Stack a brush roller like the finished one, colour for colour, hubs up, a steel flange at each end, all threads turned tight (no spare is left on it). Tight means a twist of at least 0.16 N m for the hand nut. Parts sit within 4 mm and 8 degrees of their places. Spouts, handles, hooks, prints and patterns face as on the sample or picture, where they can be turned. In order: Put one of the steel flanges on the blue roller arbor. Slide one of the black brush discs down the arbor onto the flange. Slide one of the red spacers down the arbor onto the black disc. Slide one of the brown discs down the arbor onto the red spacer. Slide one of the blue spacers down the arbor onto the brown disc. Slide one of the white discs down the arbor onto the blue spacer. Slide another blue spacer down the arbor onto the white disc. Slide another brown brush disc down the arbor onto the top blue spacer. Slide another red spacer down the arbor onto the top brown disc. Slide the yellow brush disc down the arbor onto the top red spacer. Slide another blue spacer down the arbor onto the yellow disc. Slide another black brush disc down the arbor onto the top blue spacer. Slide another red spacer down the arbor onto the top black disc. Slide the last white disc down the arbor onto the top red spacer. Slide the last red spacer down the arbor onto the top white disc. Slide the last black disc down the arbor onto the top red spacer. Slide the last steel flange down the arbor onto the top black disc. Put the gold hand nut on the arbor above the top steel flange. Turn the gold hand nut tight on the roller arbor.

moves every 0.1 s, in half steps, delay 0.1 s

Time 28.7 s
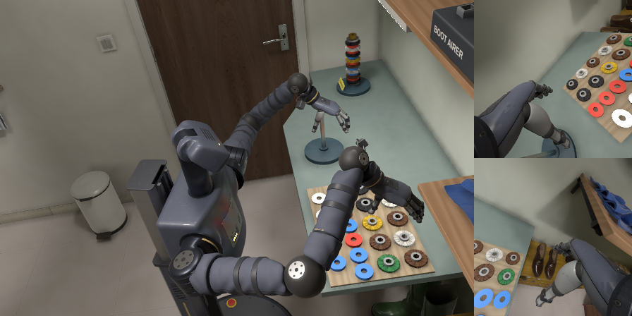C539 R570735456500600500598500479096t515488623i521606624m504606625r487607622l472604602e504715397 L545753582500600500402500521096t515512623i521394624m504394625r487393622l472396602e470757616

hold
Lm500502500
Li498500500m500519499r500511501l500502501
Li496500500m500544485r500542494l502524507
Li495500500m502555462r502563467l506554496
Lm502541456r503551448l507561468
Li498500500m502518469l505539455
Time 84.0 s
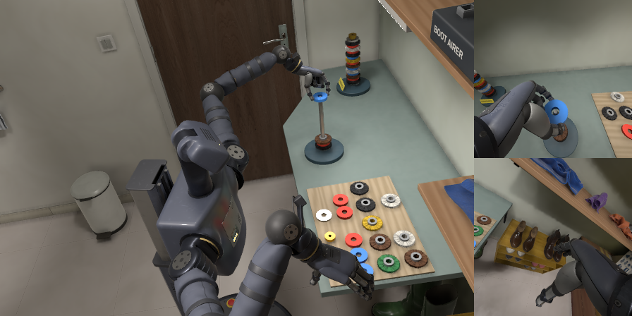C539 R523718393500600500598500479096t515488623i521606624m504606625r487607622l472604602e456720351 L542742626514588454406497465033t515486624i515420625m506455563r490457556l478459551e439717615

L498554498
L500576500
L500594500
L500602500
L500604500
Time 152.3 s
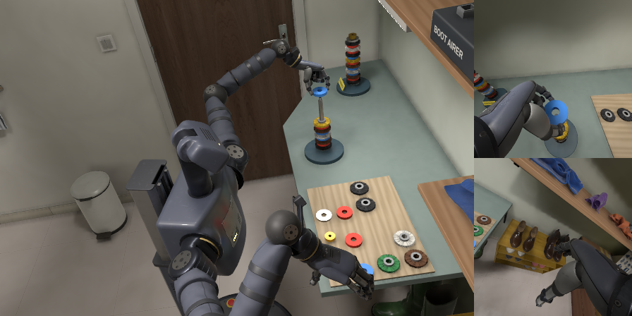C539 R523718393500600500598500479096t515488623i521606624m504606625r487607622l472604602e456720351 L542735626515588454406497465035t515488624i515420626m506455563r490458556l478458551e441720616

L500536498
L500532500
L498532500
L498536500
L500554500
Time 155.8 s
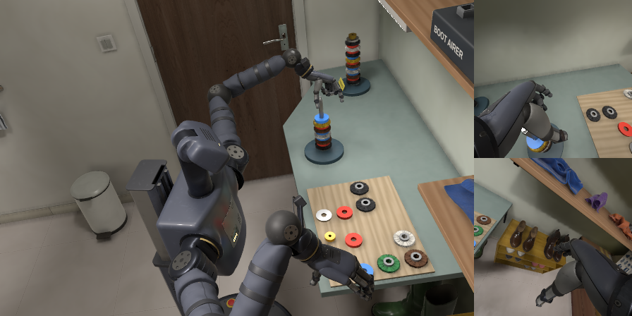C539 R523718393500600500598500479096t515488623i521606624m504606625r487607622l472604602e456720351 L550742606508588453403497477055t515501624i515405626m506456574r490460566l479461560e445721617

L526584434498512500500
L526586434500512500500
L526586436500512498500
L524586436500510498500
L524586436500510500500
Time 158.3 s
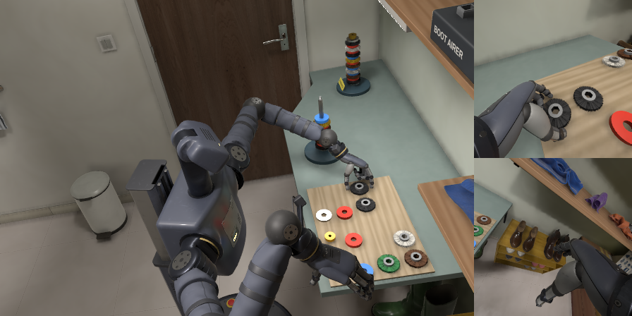C539 R523718393500600500598500479096t515488623i521606624m504606625r487607622l472604602e456720351 L567809561496587451400497504048t515496624i515408626m506456574r490460566l479461560e476741617

Lt500495500i500505500
Lt500499500i500501500
Lt500495500i500506500m500500499r500500499l500500499
Lt500490500i500511501m500500497r500500497l500500497
Lt501488500i501514501l501500497
Lm500500497r500500497
Lt501488499i500515500m500500497r500500497l501499498
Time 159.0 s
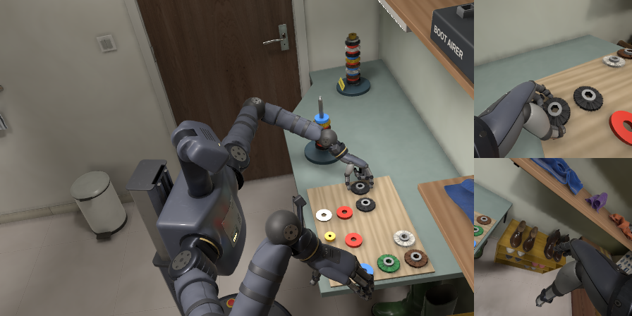C539 R523718393500600500598500479096t515488623i521606624m504606625r487607622l472604602e456720351 L567809561496587451400497504042t515491624i515410626m506456572r490460563l479461557e476741617

L498498500i500514500m500500497l501500498
L498486498m500500497r500500497l500500498
L500466500m500500497r500500497l500500498
L499438508
L494418518m500500497r500499498l500499498
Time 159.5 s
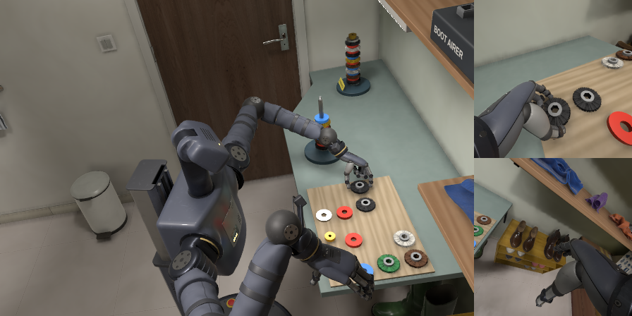C539 R523718393500600500598500479096t515488623i521606624m504606625r487607622l472604602e456720351 L567806561496587451400497504042t515491624i515411626m506456567r490460559l479460554e475740617

L487410533
L479414550
L476416560m500499498r499499498l500499499
L476418562
L476420562
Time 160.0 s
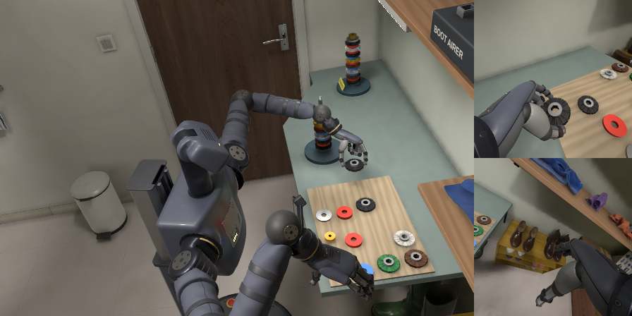C539 R523718393500600500598500479096t515488623i521606624m504606625r487607622l472604602e456720351 L563784571496587452400497504042t515491624i515411626m506456564r490459557l479459552e465731619

L476420562r500498499l500500499e466488501
L476420562e470496501
L476420562
L476420562
L476420562
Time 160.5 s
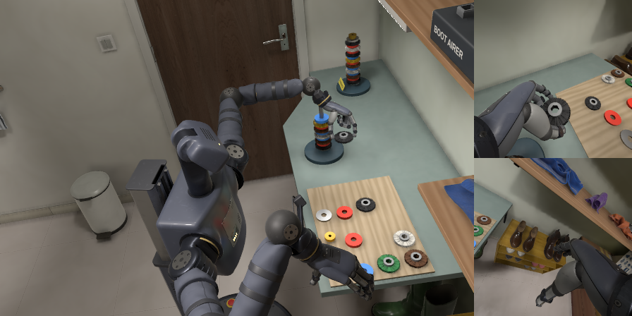C539 R523718393500600500598500479096t515488623i521606624m504606625r487607622l472604602e456719351 L557762588496587451400497504043t515491624i515411626m506455563r490457556l478458551e455727619

L476420562
L476424564
L473432572
L468442579
L466460585
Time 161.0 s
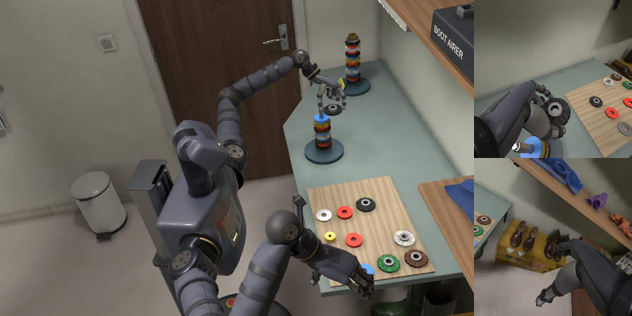C539 R523718393500600500598500479096t515488623i521606624m504606625r487607622l472604602e456719351 L550741606496587451400497504043t515491624i515411626m506455563r490457555l478459551e454727619

L468476585
L473490570
L481498550
L489502527
hold
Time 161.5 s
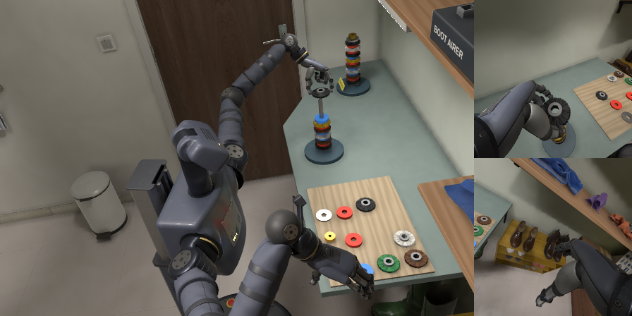C539 R523718393500600500598500479096t515488623i521606624m504606625r487607622l472604602e456719351 L542735625496587451400497504043t515491624i515411626m506455563r490457556l478459551e457727619

hold
hold
L500514500502502500500
L500530500t499488499
L500534500500502500500
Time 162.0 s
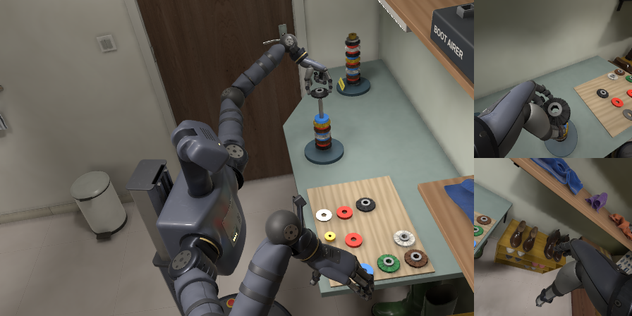C539 R523718393500600500598500479096t515488623i521606624m504606625r487607622l472604602e456719351 L542738626495588452400497505043t515491624i515411626m506455563r490457556l478459551e457727619

L500532500
L500530500
L500530498
L500546498
L500566500
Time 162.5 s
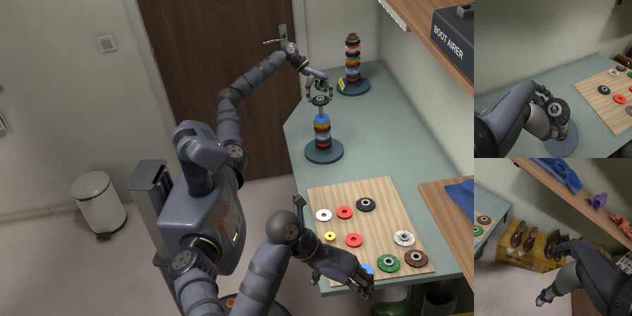C539 R523718393500600500598500479096t515488623i521606624m504606625r487607622l472604602e456719351 L542747626495587452400497505043t514491624i515411626m506455563r490457555l478459551e453728619

L500572502t502488500
L500568502
L498550500
L498532498
L500514500
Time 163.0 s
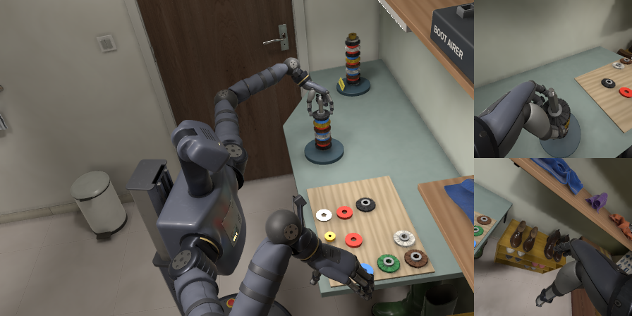C539 R523718393500600500598500479096t515488623i521606624m504606625r487607622l472604602e456719351 L542763626495587452400497505043t515491625i515411626m506455563r490457556l478459551e450729619

L500504500
hold
hold
L502498498t500493500i500506500
L504496498t499500500i500500501
Lt500501500i500498500
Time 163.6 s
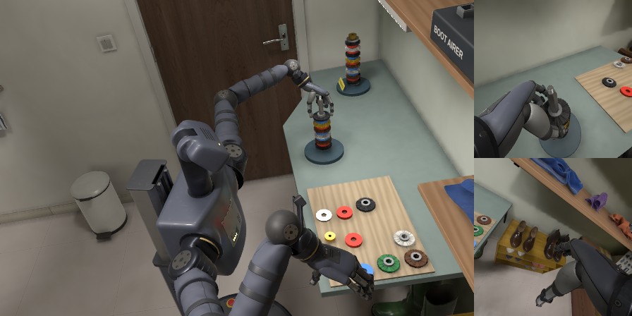C539 R523718393500600500598500479096t515488623i521606624m504606625r487607622l472604602e456719351 L542764626495588452400497505044t515492625i515411626m506455563r490457556l478459551e450729619

Lt500502500i500497500
L500500500t500503500i500496500
Lt500507500i500496500m500501503r500501502l500501501
Lt500507500i500498500m500501506r500504504l501502505
L500482500r500501505l500501504
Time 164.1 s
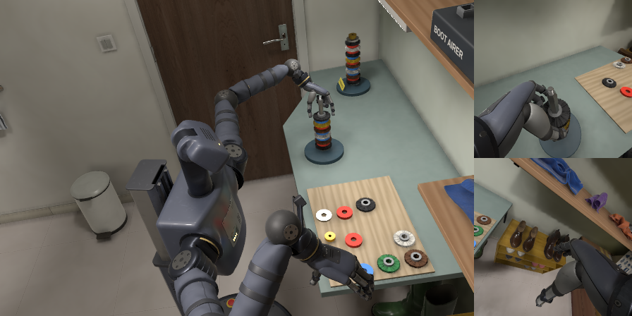C539 R523718393500600500598500479096t515488623i521606624m504606625r487607622l472604602e456719351 L542764626495588452400497505052t515498625i515406626m506456564r490457557l478459551e450729619

L500456500m500500506r500501503l501502504
L500426502m500500506r500499504l501501504
L502404502r500500504l501500504
L503394492500502500500
L504396476500508500500i500499500m500500501r500501503l500500502
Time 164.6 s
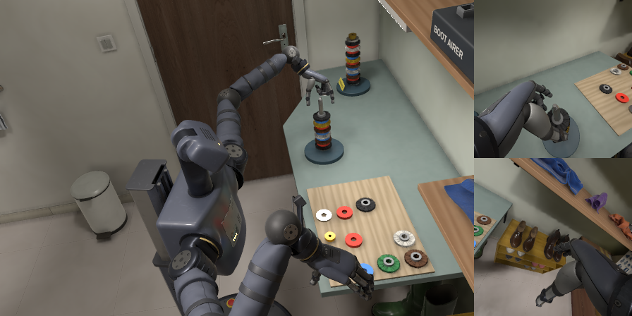C539 R523718393500600500598500479096t515488623i521606624m504606625r487607622l472604602e456719351 L542750627495588452400497505055t515501625i515405626m506456573r490459563l479461558e453728619

L505430448500512500500t500496500i500503500
L506480414500516500500
L506518396500516500500
L506540396498516500500t500497500i500502500
L507556402498514500500t500497500i500502500
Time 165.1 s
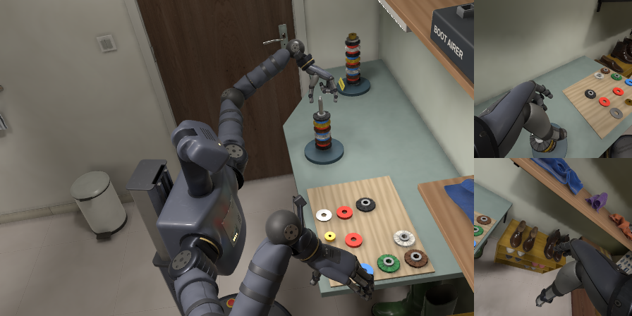C539 R523718393500600500598500479096t515488623i521606624m504606625r487607622l472604602e456719351 L544738607489588454402497517050t515497625i515409626m506456574r490460566l479461560e456728619

L507568408498514500500
L506572412498514500500t500501500i500499500
L506574414500512500500t500497500i500502500m500500499l500500499
L506574414500512500500t500499500m500500501l501500500
L506574414500514500500t500498500i500501500m499500500
